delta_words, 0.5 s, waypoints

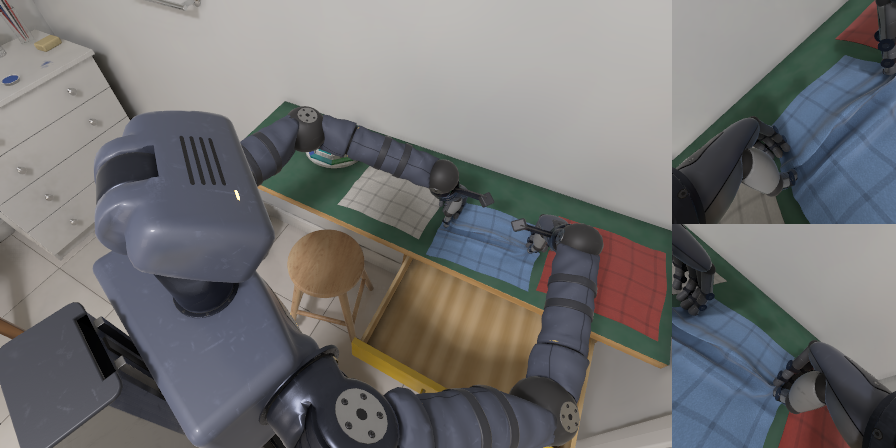R 445 778 503, -3 100 8, 39 -6 92, 0, tips 15 35 124, 21 48 125, 4 46 125, -13 47 122, -28 49 109. L 271 796 606, -3 99 -15, -61 -14 -78, 27, tips 15 -25 124, 21 -68 125, 4 -66 125, -12 -69 121, -27 -70 109. Base. Camera 1643, -4 80 60, 100 5 0

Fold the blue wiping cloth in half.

R down 1t501511497i499493498m500498499r500501500l500500500 L right 11 down 1 away 13 tipaway 0 open 2t500500500i500499500m500495502r500500500l500500500 B500500500
